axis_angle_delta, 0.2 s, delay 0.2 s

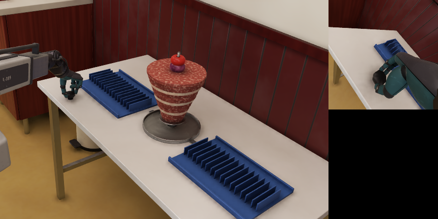R 702 204 32, 0 0 -100, 100 -2 0, 35, tips 15 20 122, 24 70 123, 6 68 123, -8 29 72, -17 30 62. Base. Camera -418 -869 886, 76 40 -52, 51 -86 7

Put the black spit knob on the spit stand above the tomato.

position: 0.0 0.0 0.3; gripper: 2.0; thumb: 0.2 1.9 -0.5; index: -0.2 -1.1 -0.2; middle: 0.0 -0.9 -0.3; ring: 0.0 -0.1 -0.6; little: 0.0 0.0 -0.4
base: 0.0 0.0 0.0
